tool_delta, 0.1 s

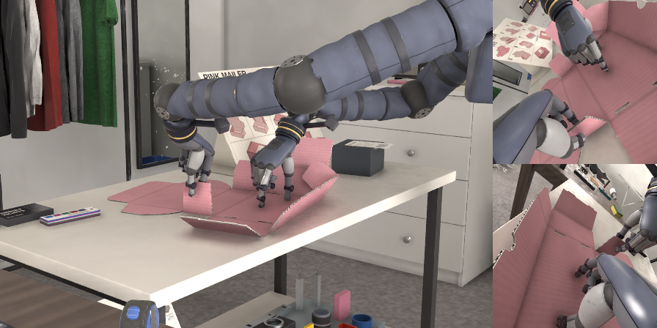R 63 397 1521, -1 100 0, -70 0 -72, 45, tips 16 6 124, 15 89 125, 6 43 75, -10 40 66, -21 39 59. L -106 356 1446, -13 99 6, -44 0 -90, 3, tips 15 -33 124, 16 -60 125, 6 -44 74, -9 -40 66, -21 -39 59. Base. Camera 413, 0 21 98, 100 0 0

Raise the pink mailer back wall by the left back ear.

R501495521502501500509t501494500i501506499m500500500r500500500l500500500 L498500503500500500497t501493498i501506498m500500499r500500499l500500499 B500500500
